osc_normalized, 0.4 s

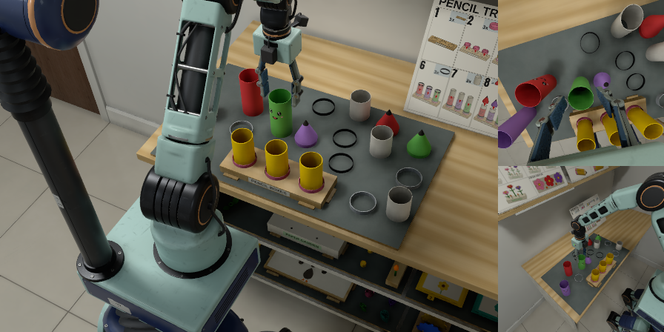R 527 80 136, -1 0 -100, 0 -100 0, 72. Base. Camera -486 -511 1189, 55 38 -74, 50 -86 -8

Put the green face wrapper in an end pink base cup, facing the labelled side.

[0.000, -0.001, -0.071, 0.000, 0.000, 0.000, -0.04, 0.000, 0.000, 0.000]
